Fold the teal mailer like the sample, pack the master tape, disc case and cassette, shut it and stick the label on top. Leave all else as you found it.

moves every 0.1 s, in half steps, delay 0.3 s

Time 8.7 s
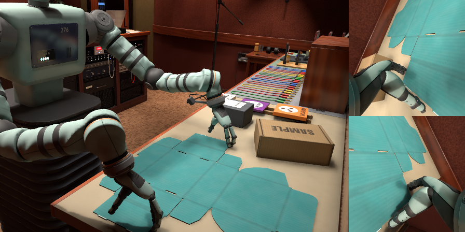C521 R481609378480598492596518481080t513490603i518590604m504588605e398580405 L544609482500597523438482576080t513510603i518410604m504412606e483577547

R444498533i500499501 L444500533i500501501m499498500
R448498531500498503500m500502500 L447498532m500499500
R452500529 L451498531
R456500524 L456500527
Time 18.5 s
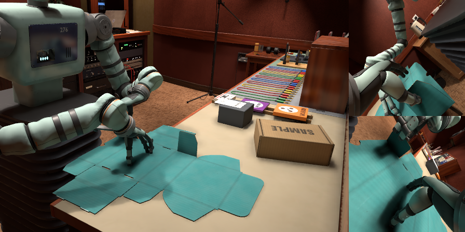C521 R479611446516598492555498584080t512493604i517586605m504585605e396578401 L462598475486593466550536578061t512498605i518423605m503424605e451597564

L497502498
L506468512500500500500e516496502
Rm500499500 L514444524
L522442537
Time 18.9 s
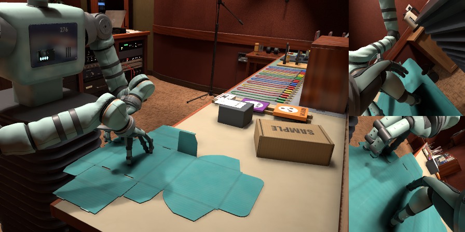C521 R479611446515598491555499584080t512493604i518586605m504586605e396578401 L458607468493596475552525582061t512498605i518423605m503424605e449598558

Ri501499500 L526452545t500501499
L517474531
Rt505503501 L505490509t500501500
hold
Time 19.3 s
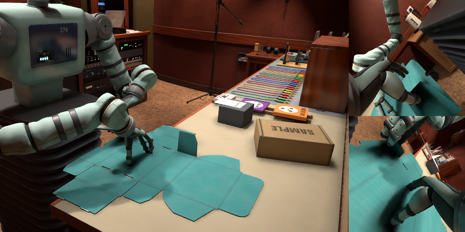C521 R479611446515598491555499584080t512493604i518586605m504586605e396578401 L461597474493596474552526582060t512496605i518423605m503424605e458594564

hold
Ri501498500m499500500 L513490523495498504500e491500518
L529480548489496504500e485496542
Rt506503501 L541476572482494504500e475494564
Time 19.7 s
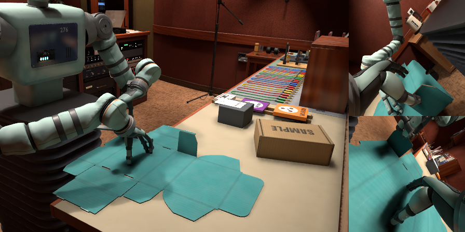C521 R479611446515598491555499584080t512493604i518586605m504585605e396578401 L463595477492596474552526582061t512498604i518423605m503424605e459593565

Ri501497501m500500501 L550480589475492503500e459494577
L553500602469490501500e425500574
L551522610465488496500e404504559
Ri501497501 L550536612463488492500e406504543
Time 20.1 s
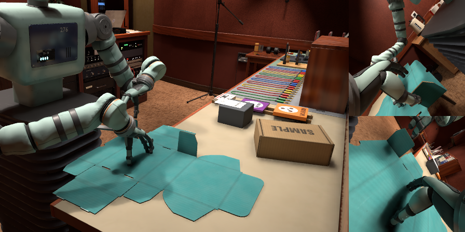C521 R479611446515598491555499584080t512493604i518586604m503585605e396578401 L470591488491593464548536580061t512497605i518423605m503424605e453592578

L548546608465488490500e424502527
L543564589469488491500e442504506
Ri501497501 L534582567475490493500e464508487
L529590548481492495500e486512476
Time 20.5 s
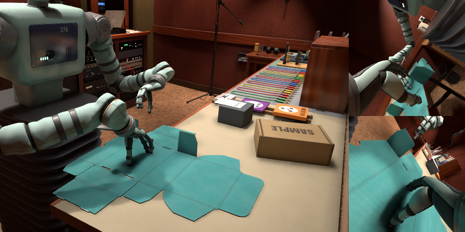C521 R479611446516598491555499584080t513493604i518586605m503585605e396579401 L482596511498580440543555571061t512497605i518423605m503424605e433593588

L525590530487494497500
L525582504494496498500
Rt505504501 L526564482498494496500
L531534466501490493500
